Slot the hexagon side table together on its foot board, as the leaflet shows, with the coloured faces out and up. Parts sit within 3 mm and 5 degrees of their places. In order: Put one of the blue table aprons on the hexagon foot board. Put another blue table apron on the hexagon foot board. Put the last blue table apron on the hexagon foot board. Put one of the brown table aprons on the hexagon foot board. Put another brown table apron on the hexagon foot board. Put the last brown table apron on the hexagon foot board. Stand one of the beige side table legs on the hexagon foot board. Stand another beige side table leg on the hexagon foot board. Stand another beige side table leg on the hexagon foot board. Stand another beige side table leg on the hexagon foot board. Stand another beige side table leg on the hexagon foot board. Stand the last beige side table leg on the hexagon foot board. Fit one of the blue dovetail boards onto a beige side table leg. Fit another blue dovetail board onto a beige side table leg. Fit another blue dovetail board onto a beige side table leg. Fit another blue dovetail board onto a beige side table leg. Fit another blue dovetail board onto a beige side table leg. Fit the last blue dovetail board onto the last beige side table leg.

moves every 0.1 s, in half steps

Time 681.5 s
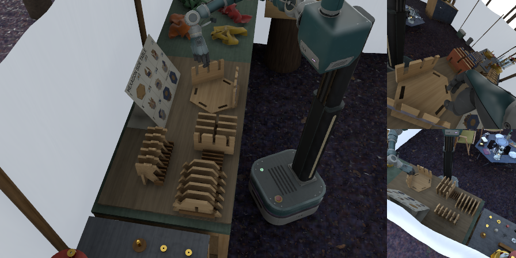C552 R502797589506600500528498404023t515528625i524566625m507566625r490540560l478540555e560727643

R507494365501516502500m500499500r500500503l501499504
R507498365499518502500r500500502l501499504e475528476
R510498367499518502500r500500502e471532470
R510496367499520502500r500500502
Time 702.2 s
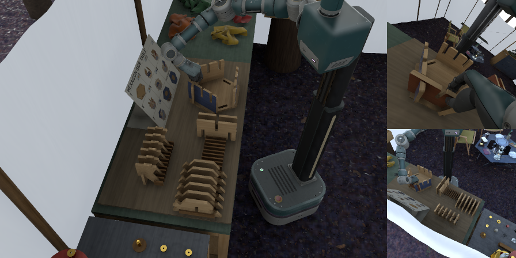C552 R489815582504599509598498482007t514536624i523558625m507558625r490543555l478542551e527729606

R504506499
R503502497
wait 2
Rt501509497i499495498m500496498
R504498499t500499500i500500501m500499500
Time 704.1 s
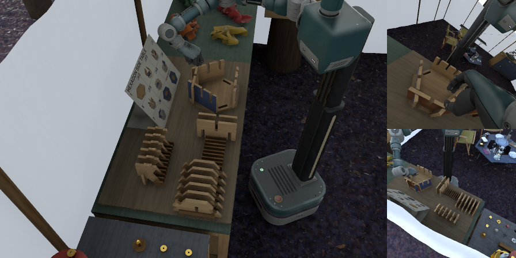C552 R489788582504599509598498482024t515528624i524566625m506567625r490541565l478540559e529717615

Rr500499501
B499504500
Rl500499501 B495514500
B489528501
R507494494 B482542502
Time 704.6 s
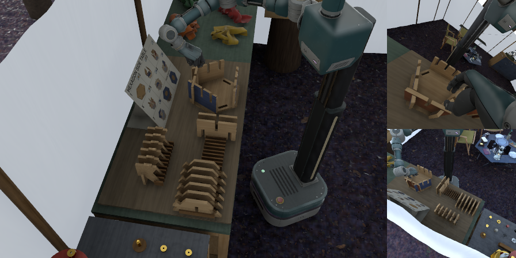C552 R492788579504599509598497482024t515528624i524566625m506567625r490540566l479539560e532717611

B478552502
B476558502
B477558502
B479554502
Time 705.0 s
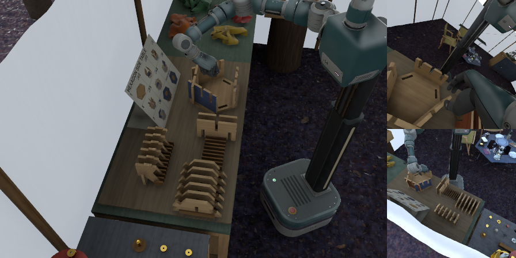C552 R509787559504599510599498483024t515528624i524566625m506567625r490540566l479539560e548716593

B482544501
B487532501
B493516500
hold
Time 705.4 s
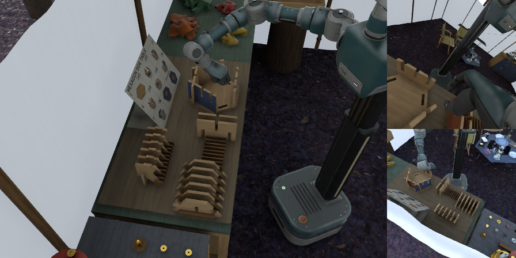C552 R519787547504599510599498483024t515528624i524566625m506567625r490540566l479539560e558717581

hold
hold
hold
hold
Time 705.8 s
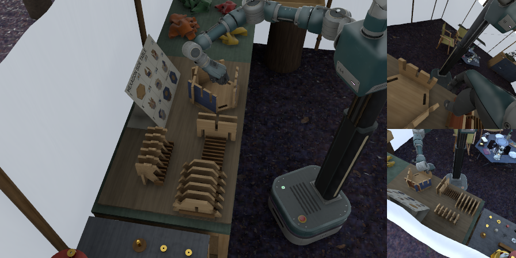C552 R518788549504599509599498483024t515528624i524566625m506567625r490540566l479539560e558717582

hold
hold
hold
hold
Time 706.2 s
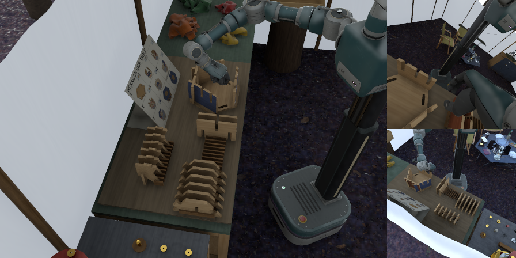C552 R518788548504599510599498483024t515528624i524566625m506567625r490540566l479539560e558717582

hold
R500498485500508500500t500501500i500499500m500499500
R496498470498520501500t500505499i500497499m500497499r500500499l500500499
R490498449499540502500t500501500i500499500m500499500r500500501l501500500
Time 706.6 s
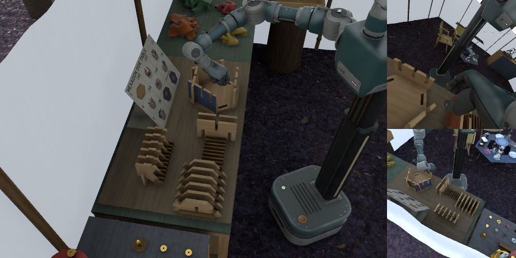C552 R518788546504600509597498477021t515529624i524565625m506565625r490540566l478539560e557717581

R489498435497554503500r500500501
R487498429497566503500
R488500431495570503500e501504504
R486502433495574503500
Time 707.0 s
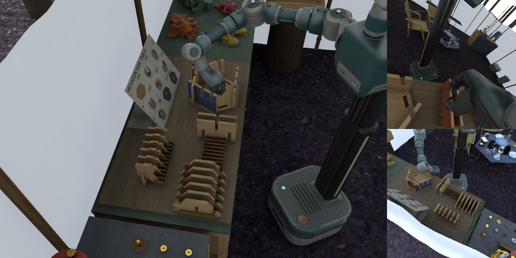C552 R515788532506600505580499440021t515529624i524565625m506565625r490540566l479539560e557719580

R487504437497574505500
R489510437497574505500
R490516439498574507500
R490526439498574507500e514504521
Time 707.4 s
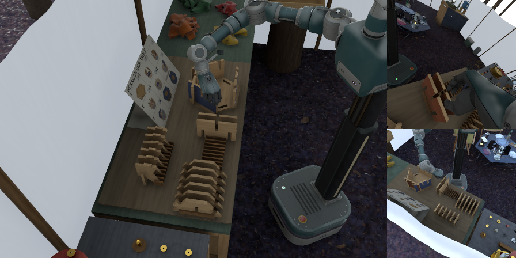C552 R512790520504600502540500408021t515529624i524565625m506565625r490540566l479539560e560720584

R491534442498572507500e510502516
R493550452499570504500
R497564466499564504500
R500562484499544504500
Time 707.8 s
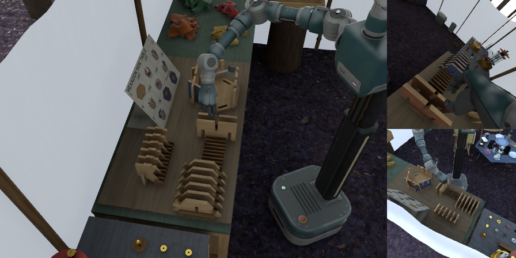C552 R509800510502600500493501400021t515529624i524565625m506565625r490540566l479539560e562721586

R502546493499522504500
R504524499
R504510499501502502500
R504500499
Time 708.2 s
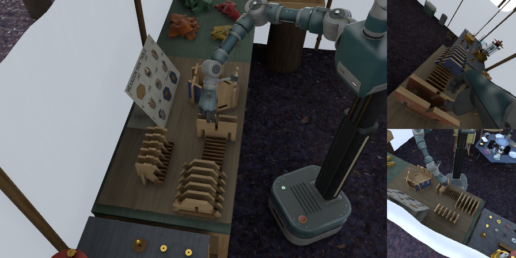C552 R509806509500600500483500401021t515529624i524565625m506565625r490540566l479539560e562723586

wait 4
R502498499
hold
hold
hold
R503502497
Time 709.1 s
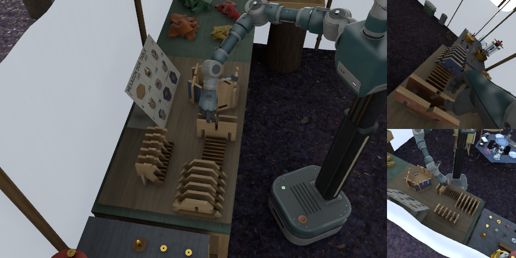C552 R509806510500600500483500401021t515529624i524565625m506565625r490540566l479539560e562723586

R501510498
R501524496
R501534496
R503536497
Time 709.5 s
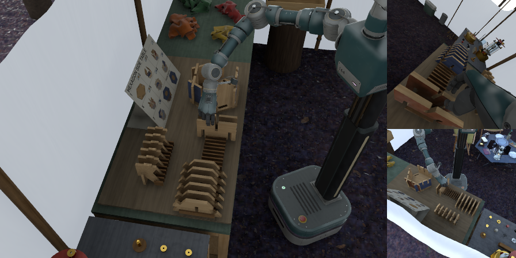C552 R509812509500600500483500401021t515529624i524565625m506565625r490540566l479539560e562725585

R504528499t500503500i500497500m500497500
R504518499t500505500i500495500m500495500
R503510497i500495500m500495500e496502493
Rt500504500i500494500m500495500
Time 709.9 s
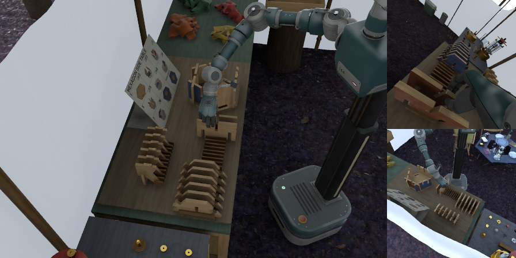C552 R509815509500600500483500401012t515533624i524560626m506560625r490540566l479539560e561728584

Rt500504500i500494500m500495500
Rt500499500i500494500m500495500
Rt500504499i500498499m500498499r500500499
Rt501513496i499496498m500497498r500500498l500500498
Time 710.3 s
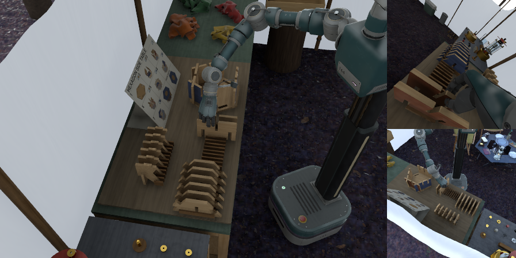C552 R509815509500600500483500401009t515533625i524557626m506557626r490540566l479539560e561727583

R502494499t502521493i498494497m500495496r500500497l500500497
R503486497t502520493i498491497m500492496r500500497
R503472497i498489496m499491496r500500497l501500497
R504458499r500500497
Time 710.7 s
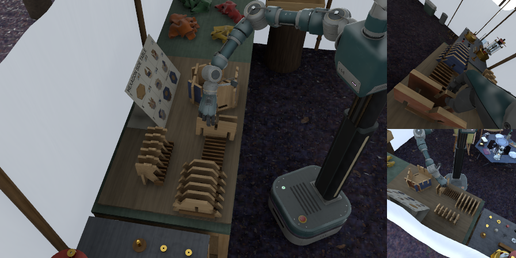C552 R509812509500600500483500401007t515535624i524557626m506557625r490540562l479539556e561726584

R502436499r500500497l501501498
R501410498r500500497l500500498
R504388499e506450521
R507374502r500501497l500500498
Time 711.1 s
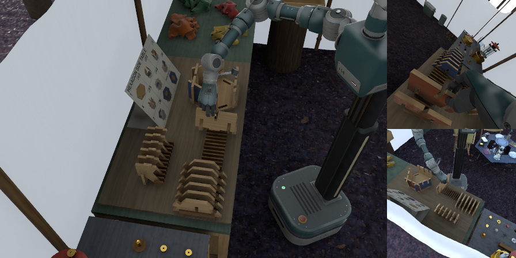C552 R509794509500600500483500401007t515535624i524557626m506557625r491540559l479539554e563719588

R513380517500508500500
R521402540499522498500
R527434555499540498500r499501499l500501499
R528464557499558496500
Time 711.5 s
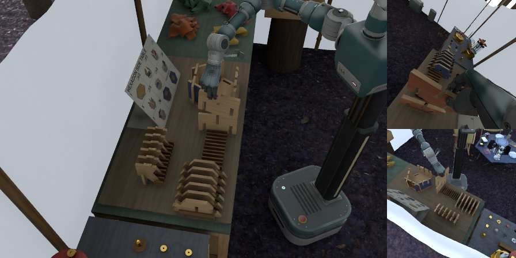C552 R512777517500600500465500406007t515535624i524557626m506557625r490541557l479540552e571710598

R526484551499570496500
R525496545499574496500r500502499l500501499
R523498539499576498500
R521500538498576499500
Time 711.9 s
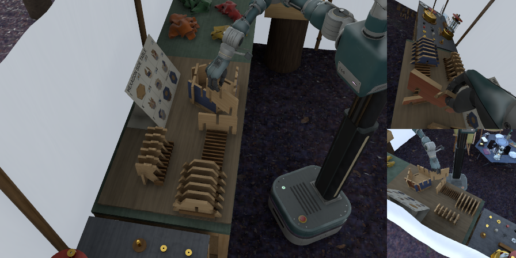C552 R517776527501600499423500436007t515535624i524557626m506557625r490543556l478541551e581709608

R519498539498576499500
R519498539498576499500
R520498536498576499500
R520498536498576499500
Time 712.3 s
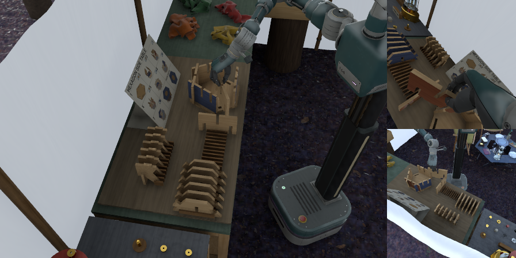C552 R520776535501600497401500483007t515535624i524557626m506557625r490543556l478541551e586710611

R518498537498574499500e496496499
R518498537498574501500e490496494
R519500539498576501500e485496492
R522502537499576498500
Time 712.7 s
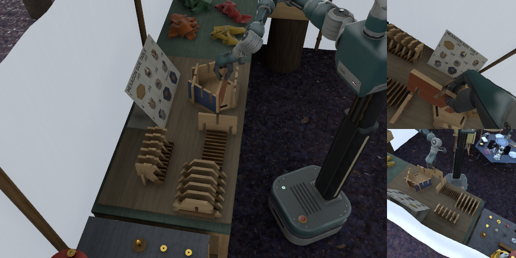C552 R523776543498600495406500534007t515535624i524557626m506557625r490543556l478541551e585710610

R521500540499576498500
R523502539499574498500
R522504544498576501500
R525506547498576501500
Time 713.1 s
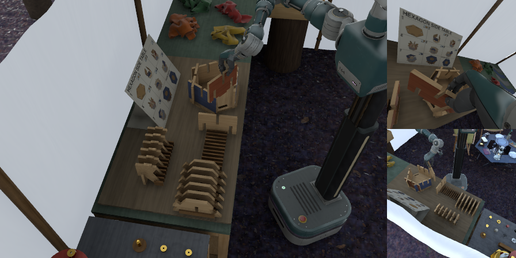C552 R527776551495600496435500576007t515535624i524557626m506557625r490543556l478541551e581710607

R526512549500568500500
R525518547499554498500
R520520536499536498500
R512518522
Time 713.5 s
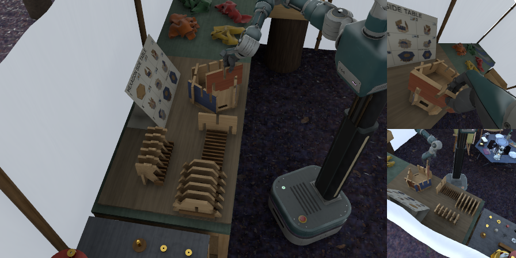C552 R531780560494600497464501593007t515535624i524557626m506557625r490543556l478541551e581711607

R508512506
R504506501502500499500
hold
hold
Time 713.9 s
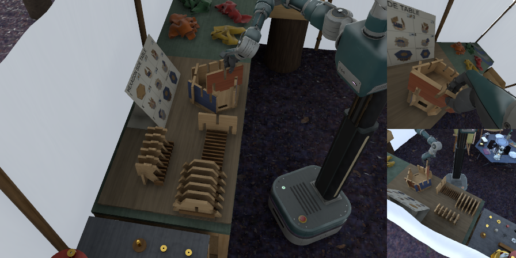C552 R531781561495600498465500594007t515535624i524557626m506557625r490543556l478541551e581712607

hold
hold
R501500498
R501504498501500502500
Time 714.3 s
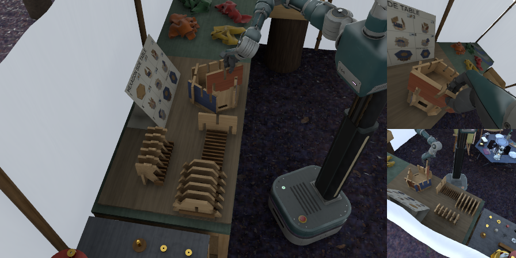C552 R531782561495600498465500594007t515535624i524557626m506557625r490543556l478541551e581712607

R501508498
R502510499503500503500
R502510499
R502510499
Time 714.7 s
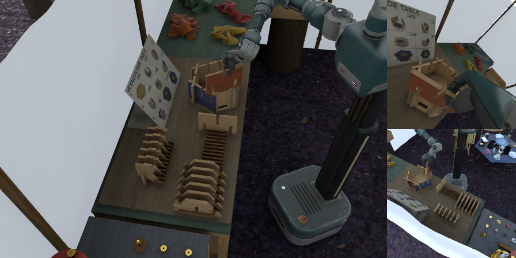C552 R531784561493600499465498594007t515535624i524557626m506557625r490543556l478541551e580712607

R501510498
R503510497e495494497
R503510497e495494495
R501508498e500500500
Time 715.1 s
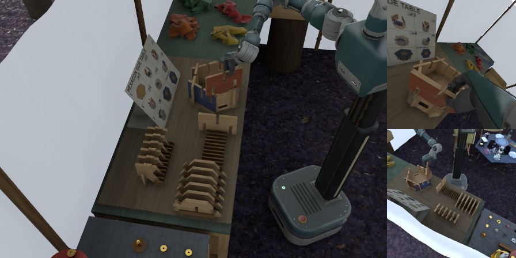C552 R530786561493600500465498594007t515535624i524557626m506557625r490543556l478541551e579712606

R504508499i497488495m500493497l500501500e499504498
R504504501e502500501
Re502498501
R504498499
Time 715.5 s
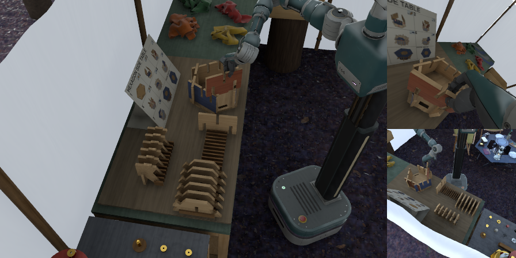C552 R531787561493600499465498594007t515535624i523557626m506557625r490543556l478542551e579712606

hold
hold
R501504498
R501512498
R503526497
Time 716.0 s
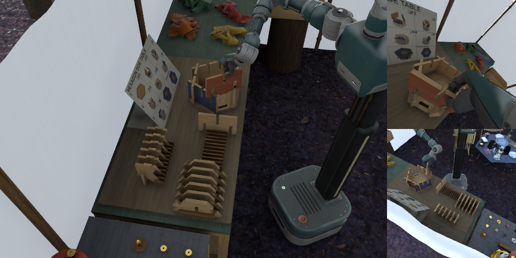C552 R531789561493600499465498594007t515535624i523557626m506557625r490543556l478542551e579712605

R503538497499502498500
R503546497
R502548499
R504550499
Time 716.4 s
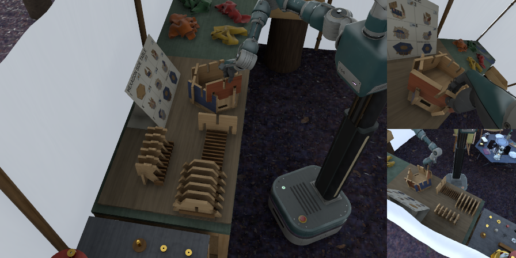C552 R531798561495600499465499594007t515535624i523557626m506557625r490543556l478542551e576715603

R504550499
R504550499
R501548498
R501542498
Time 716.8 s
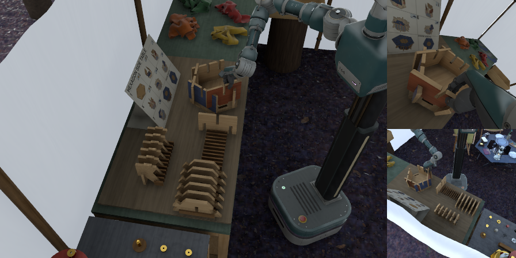C552 R531808561494600499465499594007t515535624i523557626m506557625r490543556l478542551e574719600

R501534498
R504524499
R504516499
R504510499
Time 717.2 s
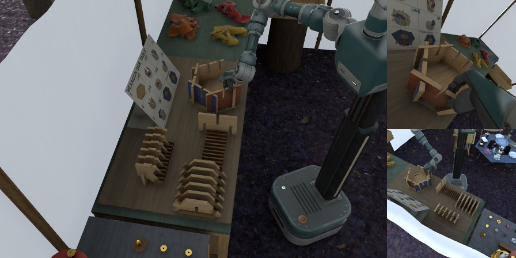C552 R531814561494600499465499594007t515535624i523557626m506557625r490543556l478542551e572721599

R502506499
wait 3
Rt501510497i499494498m500496499
R504498499t499500500i500500501m500499500
R504490499t500499500i500501500m500501500
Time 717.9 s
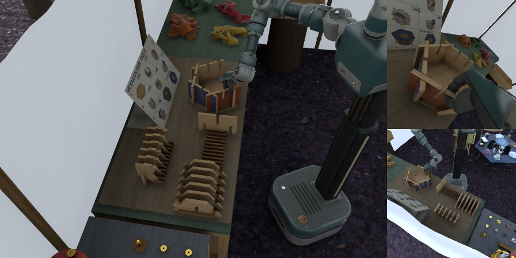C552 R531815561494600499465499594008t515534625i523558626m506558626r490543556l478542551e572721598

R504478499t500499500i500501500m500502500
R501452498t500499499i500502499m500502499e510478514
R501426498t500498500i500503500m500503500e516466521
R502400499t500494500i500507500m500507500r500498504l500498503
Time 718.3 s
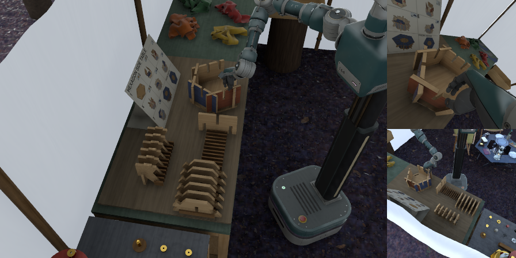C552 R530807561494600499465499594013t514532624i523560626m506560625r490543556l478542551e574718601

R504392499r500499503l500499503
R504410499r500498507l501498505
R504438499l501500503
R502470499r500500504l500500503
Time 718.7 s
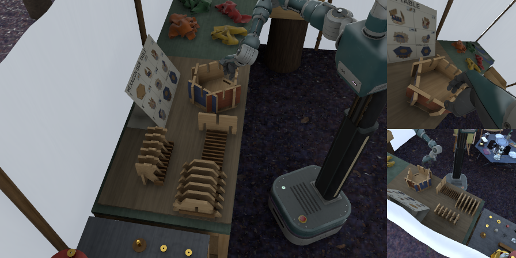C552 R531789561494600499466499594024t514527624i523566626m506566625r490540563l478540556e579713605

Rr500500502l500500502
Rr500500502
Rl500500501
Rl500500501
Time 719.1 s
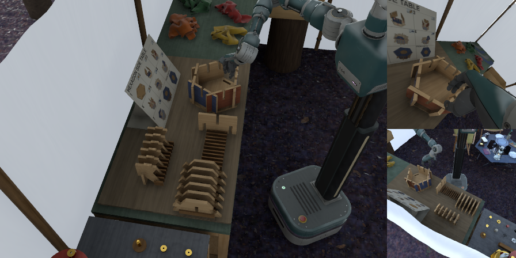C552 R531788561494600499465499594024t514527624i523566626m506566625r490541565l478540558e579712606

B502501500
B509503500
R501498498 B520506500
Rl501499501 B531510500
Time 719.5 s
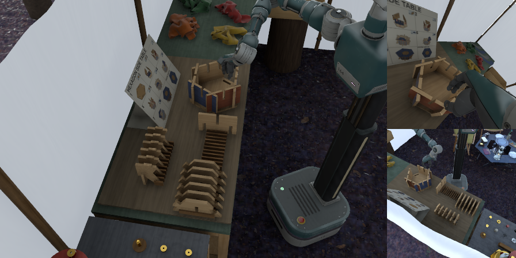C552 R528787558494600499466499594024t514527624i523566626m506566625r490541566l478540559e576713603

B540513499
B547516499
B552517499
B554518500
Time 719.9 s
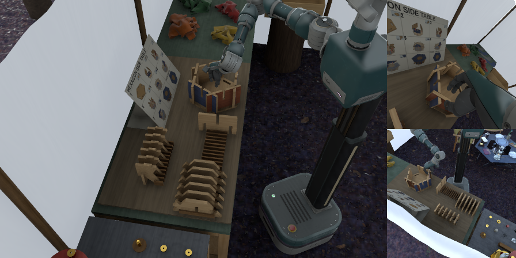C552 R511788545494600499466499594024t514527624i523566626m506566625r490541566l479539559e562713592

B554518499
B552518499
B548516499
B541514499
